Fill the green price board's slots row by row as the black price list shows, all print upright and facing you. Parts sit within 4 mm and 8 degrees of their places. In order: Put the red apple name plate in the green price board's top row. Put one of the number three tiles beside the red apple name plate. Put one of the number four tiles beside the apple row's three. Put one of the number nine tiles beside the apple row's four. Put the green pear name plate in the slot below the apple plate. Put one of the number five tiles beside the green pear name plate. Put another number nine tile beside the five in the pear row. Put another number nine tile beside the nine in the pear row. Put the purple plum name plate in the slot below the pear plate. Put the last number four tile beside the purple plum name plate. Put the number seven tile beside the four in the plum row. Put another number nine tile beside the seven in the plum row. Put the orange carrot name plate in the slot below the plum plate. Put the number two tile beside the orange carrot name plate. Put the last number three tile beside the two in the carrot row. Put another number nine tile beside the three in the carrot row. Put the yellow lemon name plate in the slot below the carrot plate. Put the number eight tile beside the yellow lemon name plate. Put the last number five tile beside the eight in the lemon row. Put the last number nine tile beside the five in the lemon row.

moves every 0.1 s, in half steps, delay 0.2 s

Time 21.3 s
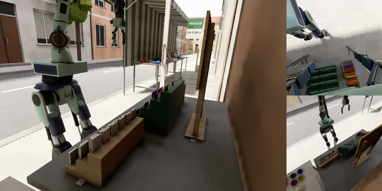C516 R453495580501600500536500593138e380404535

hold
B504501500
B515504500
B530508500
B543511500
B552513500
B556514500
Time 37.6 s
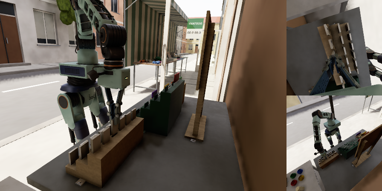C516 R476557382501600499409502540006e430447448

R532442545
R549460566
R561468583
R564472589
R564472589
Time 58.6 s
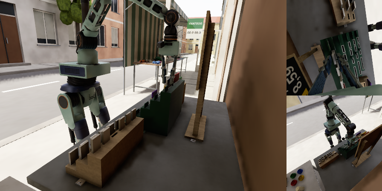C516 R532536449502600500409502541024e455430477

R516448545
R527462571
R536478592
R540490604
R542496608
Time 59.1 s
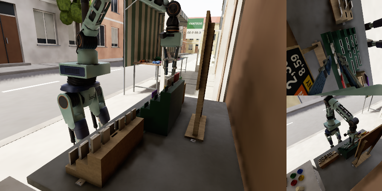C516 R536525458502600500409502541024e455426482

R540500604
R540500604
R542500604
R542500604500500500500
R542502604
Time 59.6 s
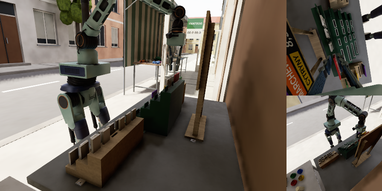C516 R547524486502600500409502541024e462426493

R542500606
R542506606
R540516604
R538530598
R538542596
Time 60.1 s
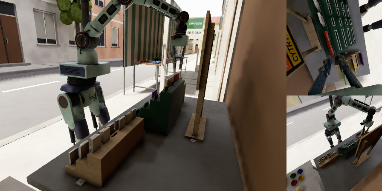C516 R558524515502600499409502541024e472431505

R536552594500498500500
R536554592
R536554590
R535552583
R527554567
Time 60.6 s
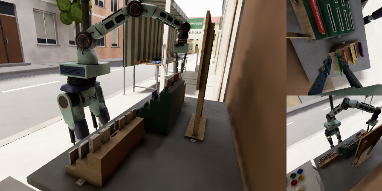C516 R569537544501600499409501540024e487448522

R516554543
R509546522
R504530508
R500516502
R500508500
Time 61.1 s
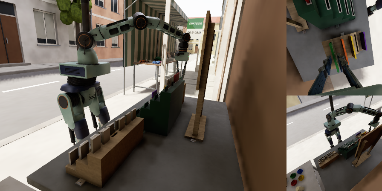C516 R574550557501600499409501541024e492459530

hold
R500500500
hold
hold
hold
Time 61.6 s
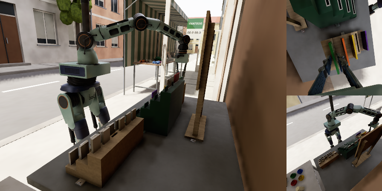C516 R574552557501600499409502540024e492460530

R500500500500500500476
hold
hold
hold
hold
hold
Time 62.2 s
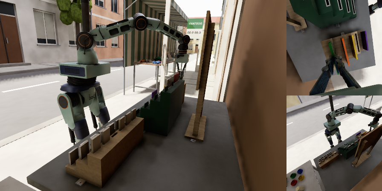C516 R574552557501600499409502540007e492460530

R500496500
R500478500
R500456500
R496436492
R489428480
R470442451e472440455
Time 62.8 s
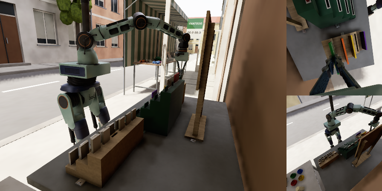C516 R574546557502600500409502540006e491456529

R453460424
R446470408
R444474408
R444476408500502502500
R444478406
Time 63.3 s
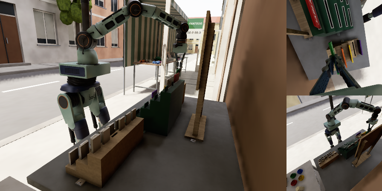C516 R565534542502600500409502541006e482441517

R442488404
R444502406
R451522418
R463538436
R476544457
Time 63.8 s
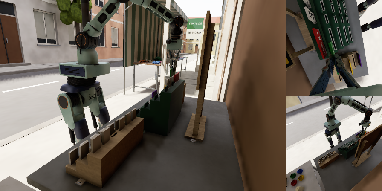C516 R550530516502600500409502541006e468427504

R485540473
R493526488
R496518496
hold
R500502500
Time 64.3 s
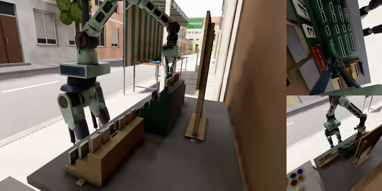C516 R543540505501600500409501541006e466427499

hold
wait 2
R500508500500498500500
R500516500500496500500
R500522498
R500522500
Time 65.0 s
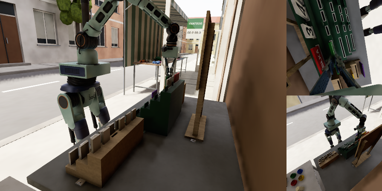C516 R543542505501600499409502541006e466427498

R500520500
R500518500
R500516500
R500512500
hold
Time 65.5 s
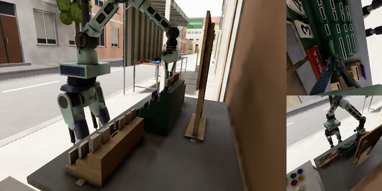C516 R543547505501600499408501540006e469430498

hold
R500500500500500500518
hold
hold
hold
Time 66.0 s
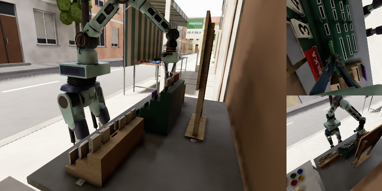C516 R543549505501600499408501540009e469430498

R500498500
R500480500
R496458496
R483444477
R468442457
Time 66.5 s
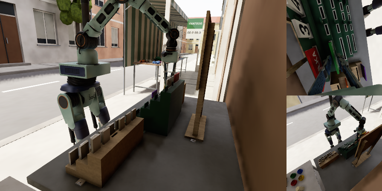C516 R543546505501600499408502539024e467428498

R453458434
R441480420
R434500411
R434512411
R436520409
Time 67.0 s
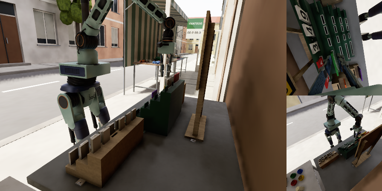C516 R532535489502600499408502540024e453420493

R436524411
R434524409
R434522411
R434522411500502502500
R436524411
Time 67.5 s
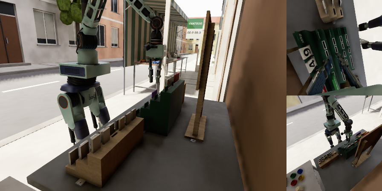C516 R514541464502600500408502539024e444419484

R434526411
R434524411
R436522411e466516457
R436524409
R436526411
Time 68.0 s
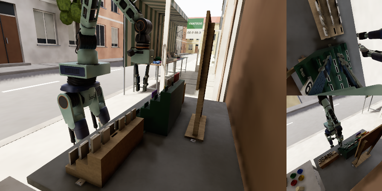C516 R498547442501600500408501540024e438421476

R436530413
R443546422
R453568434
R468578455
R479574471
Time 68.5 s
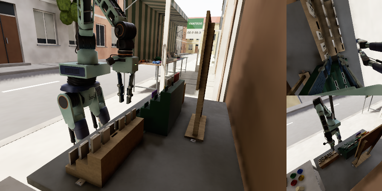C516 R480556418501600500408501540024e430428463

R491560486
R496546496
R500530500
R500518500
R500508500
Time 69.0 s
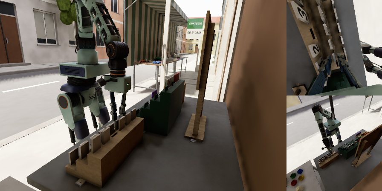C516 R475574411500600500408500540024e431440453

hold
hold
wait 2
R500500500500500500476
hold
hold
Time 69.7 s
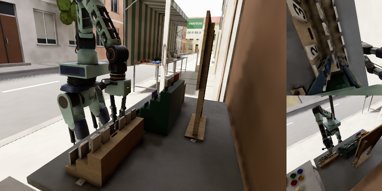C516 R475576411500600499408501540024e432441452

hold
hold
hold
R500488500
R500468500
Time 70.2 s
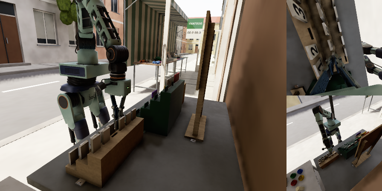C516 R475576411500600499408501540006e432441452

R504442506
R511422514
R527414533
R544422552
R555432566
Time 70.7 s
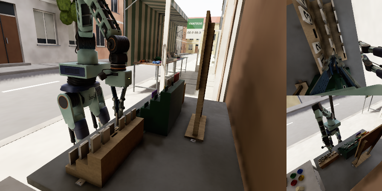C516 R477562413501600499408501540006e430431460

R559434570
R563442575
R567458577
R569472579
R571480585
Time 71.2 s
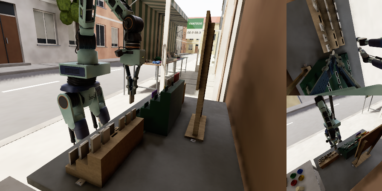C516 R491545430501600499408501540006e433422471

R571484585
R573486585500500498500
R573486585
R572488587
R571492583
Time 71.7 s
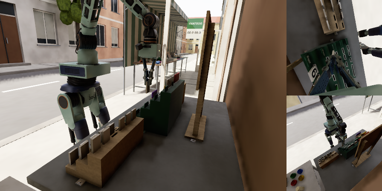C516 R510539453501600499408501540006e442420481

R569494579
R557500566
R546508554
R531514535
R515518519
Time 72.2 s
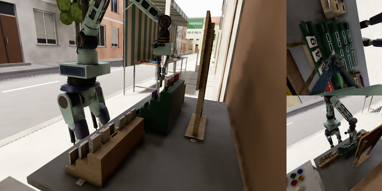C516 R529538476501600499408501540006e455423488

R504514506
R500506500
hold
R500500500
hold
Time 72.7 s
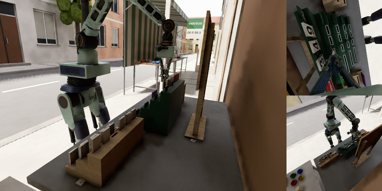C516 R532541480501600499408502540006e457424489

hold
R498508500500498500500
R498516500502494500500
R498522498
R500524498
R500522500
R500520500
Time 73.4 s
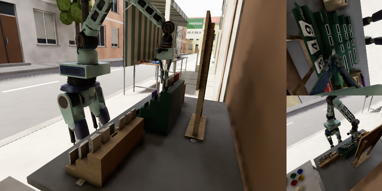C516 R532544480501600500407501538006e458426487

R500516500
R500512500
hold
hold
R500502500500500500518
